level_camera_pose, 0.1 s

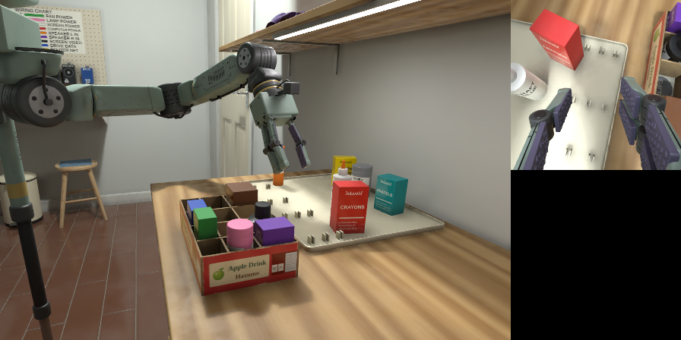R 77 153 644, 31 82 -48, -84 -1 -55, 52. Base. Camera 1082, 0 26 97, 100 -2 0
R519538411531582452416499445052 B500500500

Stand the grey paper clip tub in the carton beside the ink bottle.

R530538419535582454421500439056
